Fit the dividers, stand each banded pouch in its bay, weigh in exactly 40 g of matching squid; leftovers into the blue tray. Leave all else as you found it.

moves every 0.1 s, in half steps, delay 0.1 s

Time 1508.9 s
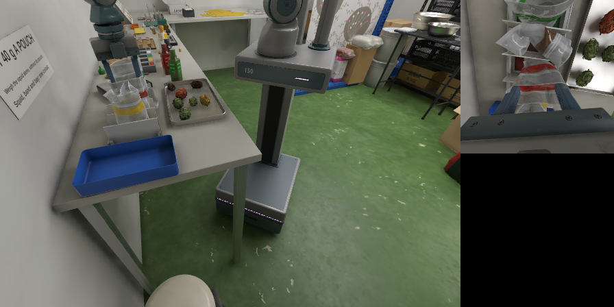C541 R424568404500600500584500555062e474460457

hold
hold
hold
hold
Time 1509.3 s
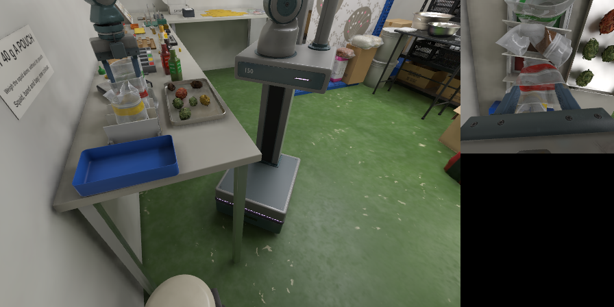C541 R424568404500600500584500555062e474460457

hold
hold
hold
hold
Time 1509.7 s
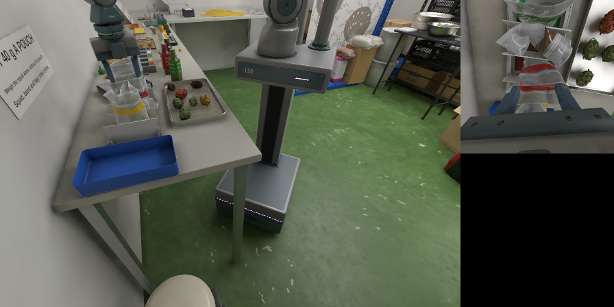C541 R424568404500600500584500555062e474460457

hold
hold
hold
hold
hold
